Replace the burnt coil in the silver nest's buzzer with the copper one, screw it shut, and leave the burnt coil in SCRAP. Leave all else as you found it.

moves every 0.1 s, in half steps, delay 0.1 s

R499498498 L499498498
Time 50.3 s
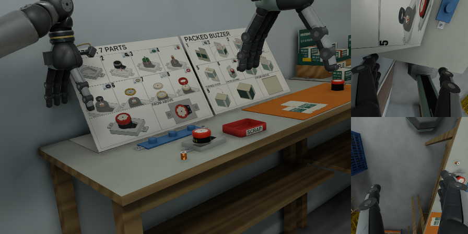C514 R547521410500600499425500567126t500425645i523574647m500574647r477574647e541421343 L432543480500600499575499433126t500576645i523426647m500426647r477426647e379515412

B500499501
B501495505
B503490510
B504485516
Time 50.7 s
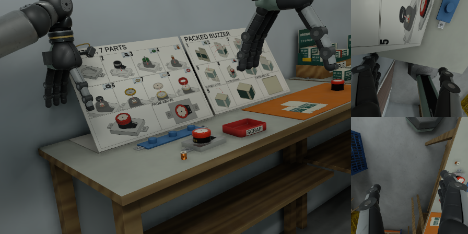C514 R547521411500600499425500566126t500425645i523574647m500574647r477574647e542421343 L431543479500600499575499434126t500576645i523426647m500426647r477426647e380515411

B505480521
B506475526
B508470531
B509466536
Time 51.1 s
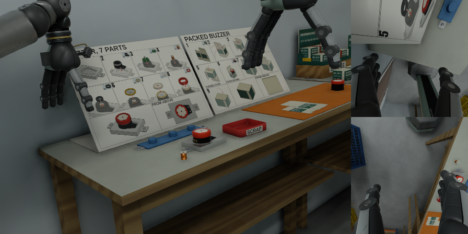C514 R551521417500600499420500560126t500425645i523574647m500574647r477574647e549421348 L431543477500600499580499440126t500576645i523426647m500426647r477426647e383515406

B511463539
B512458545
B513454549
B515450553
